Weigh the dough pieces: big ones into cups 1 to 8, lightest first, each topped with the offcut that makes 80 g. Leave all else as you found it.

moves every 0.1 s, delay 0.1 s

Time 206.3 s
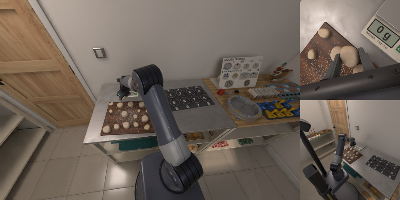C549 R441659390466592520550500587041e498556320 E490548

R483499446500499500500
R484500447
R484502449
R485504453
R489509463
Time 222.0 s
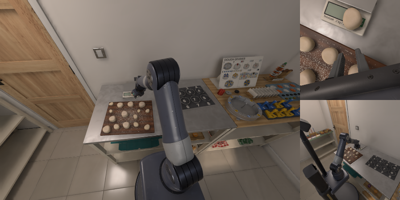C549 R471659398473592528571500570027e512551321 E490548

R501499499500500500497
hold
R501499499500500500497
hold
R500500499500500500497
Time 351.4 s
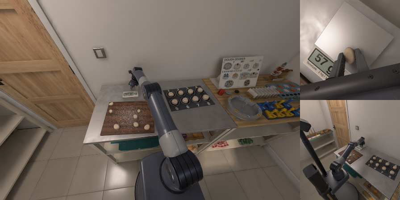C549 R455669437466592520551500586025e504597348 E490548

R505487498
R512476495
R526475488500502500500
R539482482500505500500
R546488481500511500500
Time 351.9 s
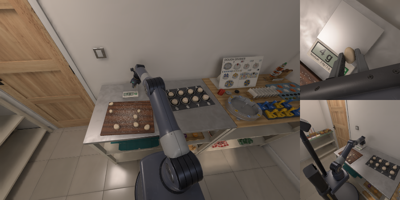C549 R463661434467592521553500585025e507587345 E490548

R546495482500515500500
R544499483500517500500
R542499483500518500500
R541499483500519500500
R542499483500519500500
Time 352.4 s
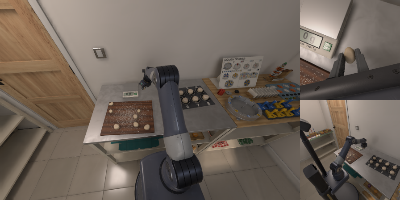C549 R487659425474592530576500565025e518565336 E490548

R542499483499518500500
R542499484499518499500
R542500483500518499500
R541499483500518500500
R542499483500518500500
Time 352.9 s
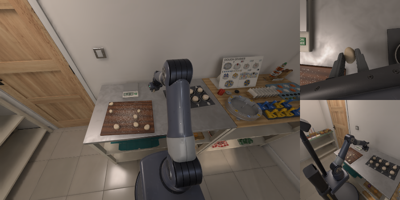C549 R510659416486592537594500535025e526554328 E490548

R542499483500518500500
R542499482500518500500
R542499482500519500500
R542500482500519499500
R544500482500517499500
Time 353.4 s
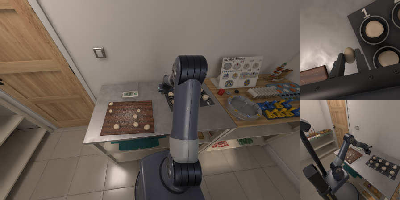C549 R535659406501592539600500497025e535547321 E490548

R544500481500513500500
R543502481500508500500
R535505484500504500500
R524507489
R513505494
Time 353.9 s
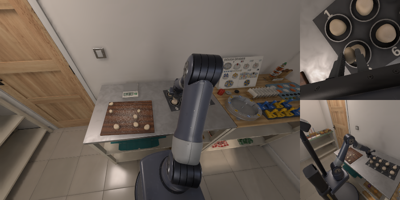C549 R555661398506592539599501483025e543545318 E490548

hold
hold
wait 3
R499500500
hold
hold
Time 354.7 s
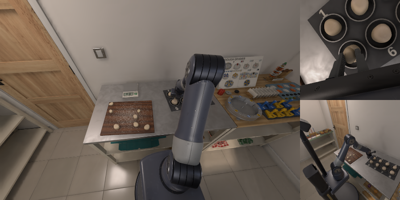C549 R556662398506592539599500483025e543546318 E490548

hold
R500507499
R500514499
R500516500
R500512500
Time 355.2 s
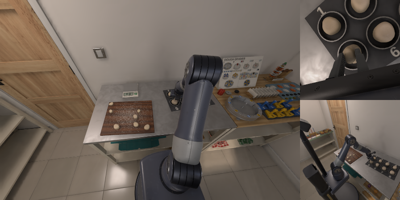C549 R556667398506592539599500483025e543548321 E490548

R500507499
R500503499500500500512
hold
hold
hold
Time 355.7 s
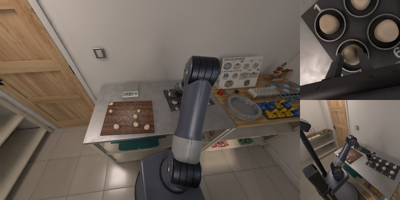C549 R556669398506592539599500483037e544549322 E490548

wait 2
R498487498
R492475496
R477472491500499500497
R463477487
R455484484500498500500
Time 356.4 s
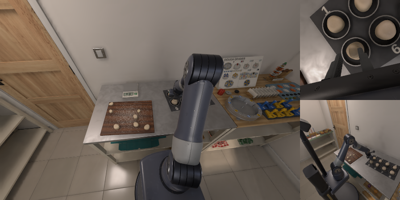C549 R551661396506592539599500484034e540544317 E490548

R452491483500497500500
R451496483500497500500
R450498484500497500500
R450499483500497500500
R450499483500497500500
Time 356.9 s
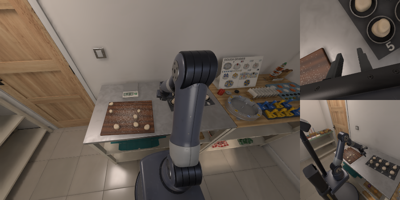C549 R525656388505592539599500488034e529539308 E490548

R450500483500497501500
R450500483500497501500
R451500483500497500500
R451501483500497500500
R453503484500497501500
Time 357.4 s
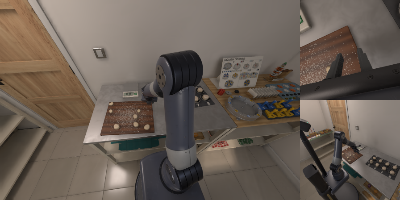C549 R498656378503592540600499494034e518538304 E490548

R458504485
R468507488
R478508492500499501500
R490505496
R498502499
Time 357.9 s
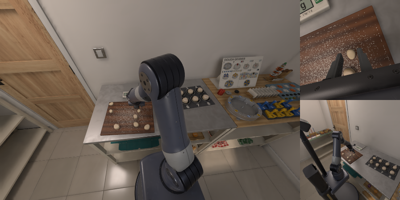C549 R477659371501592540600500497034e508540303 E490548

R501500500
hold
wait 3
R502499500
hold
hold
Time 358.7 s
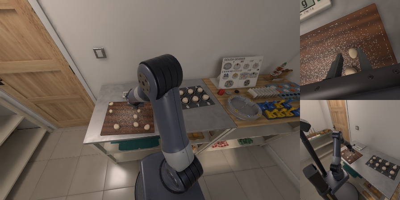C549 R477659371501592539600500497034e508541303 E490548

hold
R501509500
R502520501500500500497
R502525501
R501525500500500500497
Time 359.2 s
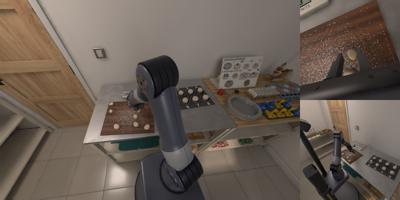C549 R477665371501592539600500497031e506542306 E490548

R501521499
R501515499500500500497
R501507500
R500501500500500500497
hold
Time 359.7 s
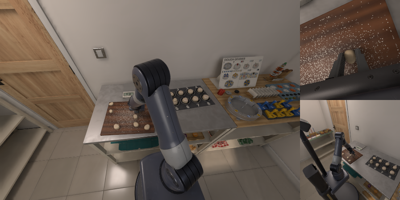C549 R477674371501592539600500497026e502548312 E490548

R501499499500500500497
hold
R501499500500500500497
hold
hold
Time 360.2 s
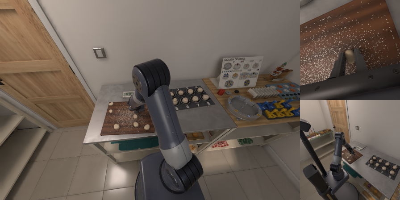C549 R477673371501592539600500497022e502548312 E490548

hold
R501487500
R500474503
R497466513500497500500
R494466524500493500500
R491473530500489500500
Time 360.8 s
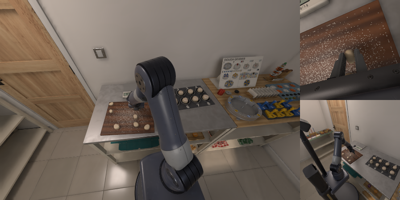C549 R476662376500592539600500500022e507543307 E490548

R490484531500485500500
R490492531500482500500
R491496531500482500500
R490498531500482500500
R490499531500482500500
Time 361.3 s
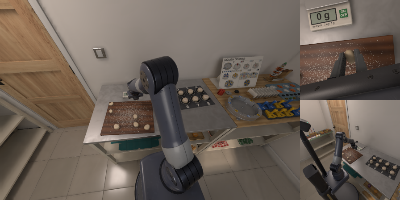C549 R471656391490592538596500526022e508546313 E490548

R491499530500482501500
R491499530500482501500
R490499531501482500500
R490499530501482500500
R491499530500482500500
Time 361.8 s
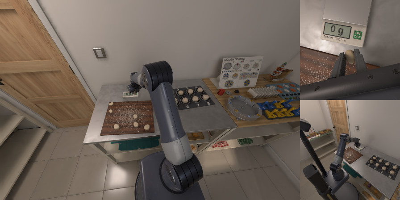C549 R465656408478592532582500557022e507556325 E490548

R492499530500482500500
R491500530500482500500
R491502531501483500500
R490506532501487501500
R490508532500491501500
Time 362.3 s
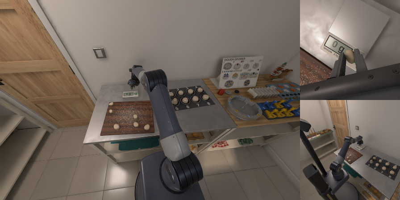C549 R459657425469592523559500581022e506573338 E490548

R493513526500495500500
R497517517501498500500
R499511508
R500503503
hold
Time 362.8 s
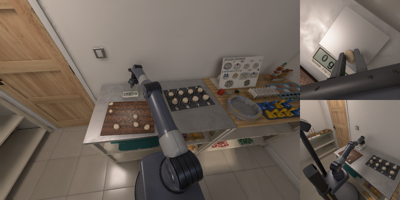C549 R455664437467592519551500586022e504595347 E490548

hold
R501504499
R500509499
R500511499
R501508500
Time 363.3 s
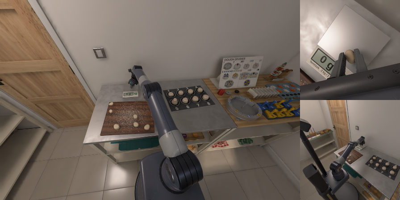C549 R455666437467592520551500586022e504597348 E490548

R501504500
R501501499500500500513
hold
R501499499
hold
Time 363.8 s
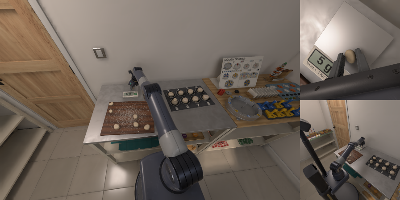C549 R455669437467592520551500586032e504598348 E490548

hold
hold
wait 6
R501499498
hold
hold
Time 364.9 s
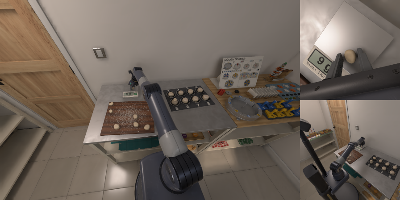C549 R455669437467592520551500586035e504598348 E490548

hold
R501499499500500500497
R501500499
hold
R501500499500500500497
hold
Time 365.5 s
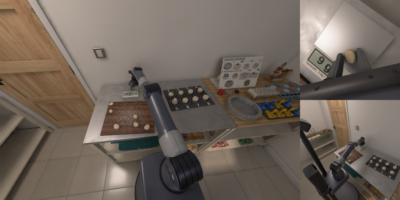C549 R455669437467592520551500586029e504598348 E490548

R501499499500500500497
hold
R501499499501500501497
hold
R501499499500500500497
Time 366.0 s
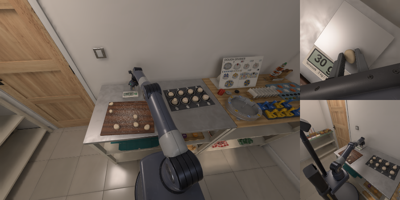C549 R455669437466592520551500586025e504597348 E490548

hold
R500499500500500500497
hold
hold
R505485498
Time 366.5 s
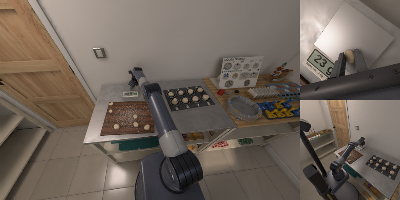C549 R455669437466592520551500586022e504598348 E490548

R511471497
R526467495500501500500
R541474493500503500500
R552483492500507500500
R555492491500511500500
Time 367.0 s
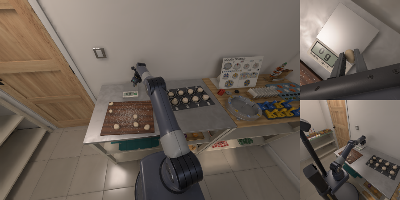C549 R466658436467592521553500585022e510584345 E490548

R556497491500514500500
R557498492500516500500
R557499492500518500500
R557499492500518500500
R557499492500518500500
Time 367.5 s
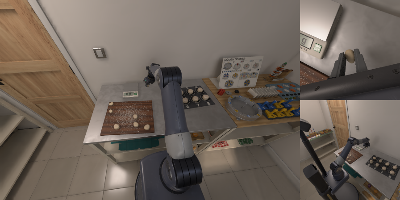C549 R499656432474592530576500565022e526565337 E490548

R557499492500519500500
R557499491500518499500
R557499491499518499500
R558500491500518500500
R557499491500518500500
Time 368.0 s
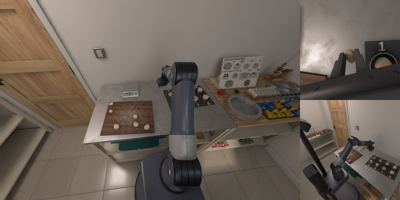C549 R527656428485592536592500538022e535559333 E490548

R557499491500519500500
R557499491500519500500
R557499491500518499500
R556499490500518499500
R557499490500518500500
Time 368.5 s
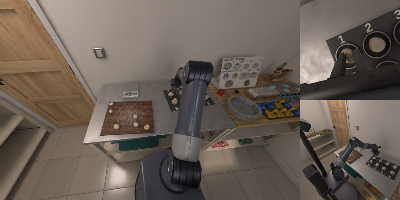C549 R558656424498592539600500504022e547557330 E490548

R558499490500518500500
R557499490500518499500
R556499490500518499500
R556500490500519500500
R557500490500518500500
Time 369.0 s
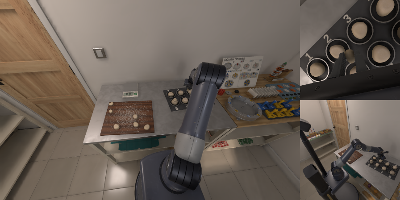C549 R590656419511592537596500470022e558559329 E490548

R556499490500515499500
R555500490500513499500
R552502490500509500500
R548505491500505500500
R536510493
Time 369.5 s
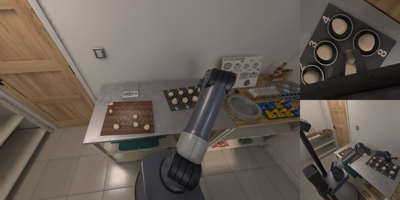C549 R620657414521592533584500446022e571566329 E490548

R523512496
R511508498
hold
hold
hold
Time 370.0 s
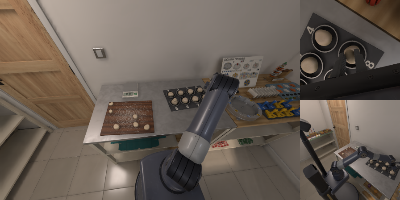C549 R632661413521592532583500445022e577572329 E490548

hold
R499499499
R498499499
hold
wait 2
R499506499
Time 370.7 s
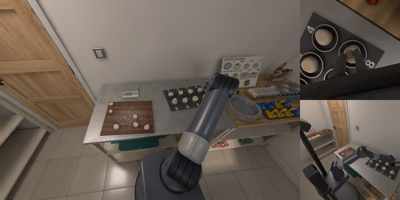C549 R631661413521592532583500445022e577572329 E490548

R499513500
R499514500
R500510499
R500506499
R500503499500500500512
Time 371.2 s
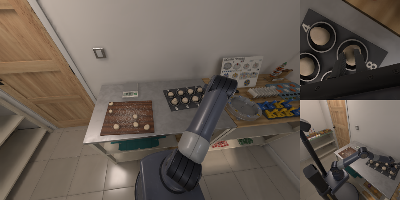C549 R631667413521592532583500445022e577574331 E490548

hold
hold
hold
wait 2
R494487498
R487476495501500500509
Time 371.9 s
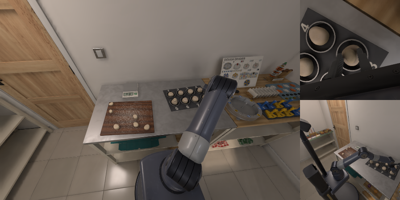C549 R631668413521592532583500445034e578575331 E490548

R473473490501498500500
R460479485500496500500
R452486483500493500500
R449491482500490500500
R449496482500489500500
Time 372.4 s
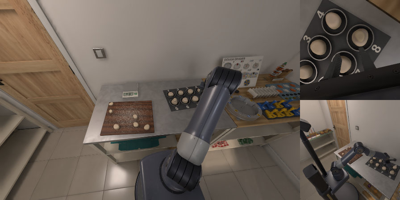C549 R615657407520592534587500450043e568559324 E490548

R449498482500488500500
R449499482500487501500
R449499482500487501500
R449500482500488500500
R449500482500488500500
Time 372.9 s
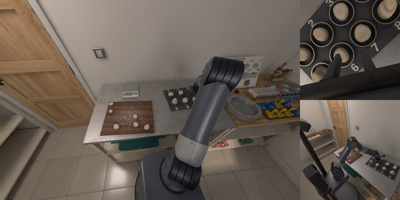C549 R587656397511592538596500471043e556547316 E490548

R449499482500487501500
R449499482500487501500
R449500482501487501500
R449500482501487501500
R449500482500487500500
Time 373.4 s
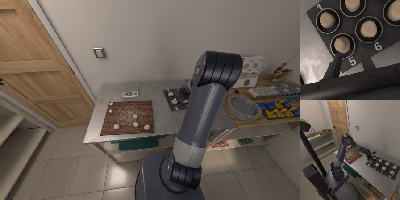C549 R559656388502591541600500494043e545540308 E490548

R449499482500488500500
R449499482500488501500
R449499482500487501500
R449500482500487500500
R449500482501487500500
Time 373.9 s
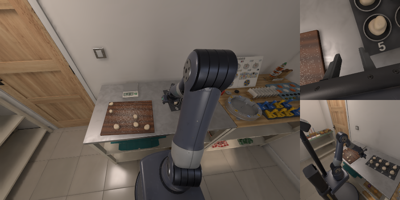C549 R529656376491591540598500521043e533535301 E490548

R450499482500487501500
R450499482500488501500
R449499482500488501500
R449500481500487501500
R449500481500488500500
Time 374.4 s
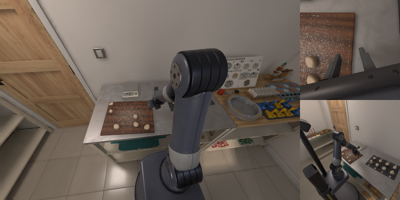C549 R504656367483591538591500541043e526534297 E490548

R450501482500490500500
R452502483500492501500
R458503485500495501500
R468506489500497501500
R478508492
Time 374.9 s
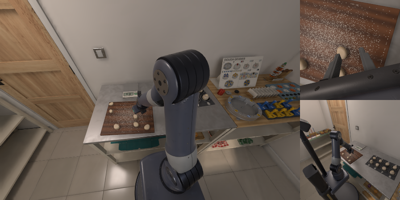C549 R476657357477591535583500556043e515535295 E490548

R489506495
hold
hold
R501499500
R501501500
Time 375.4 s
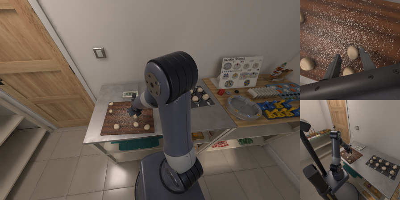C549 R471659355476591535582500557043e513536296 E490548

R500509502
R499518503500500500497
R498523502
R499524500501500500497
R501520499
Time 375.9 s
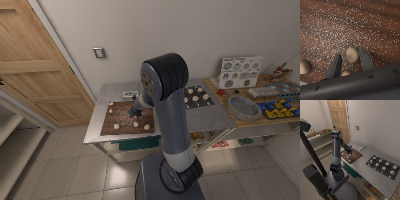C549 R471666356476591534582500557040e509539302 E490548

R501514499500500500497
R501507500
R501502500500500500497
hold
R501499499500500500497
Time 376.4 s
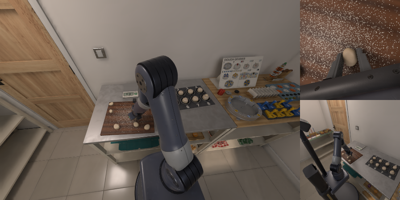C549 R471673356476591535582500557032e505543306 E490548

hold
R501499500500500500497
R501499500500500500497
R501499500500500500497
hold
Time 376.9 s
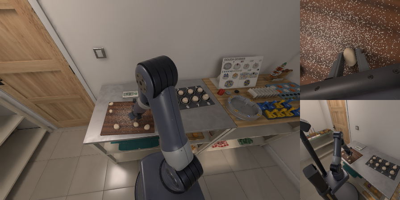C549 R471673356476591535582500557028e506543306 E490548

hold
hold
hold
R502500500
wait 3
R501486501
